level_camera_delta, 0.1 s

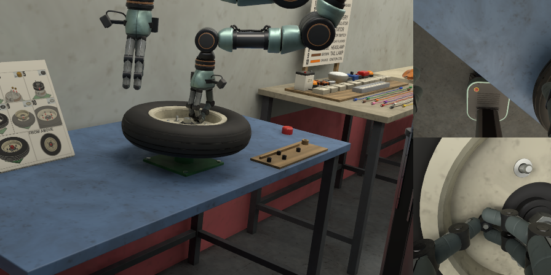R 17 392 1624, 1 100 0, -62 1 -78, 1, tips 0 -9 144, 12 8 145, -12 9 145. L -138 213 1212, 0 100 0, -1 0 100, 126, tips 0 75 145, 12 -74 147, -12 -74 147. Base. Camera 528, 2 27 96, 100 -9 0

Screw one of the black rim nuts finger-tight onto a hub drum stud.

R500500499500560500499t500509496i500494497m500493497 L500500500500500500500 B500500500
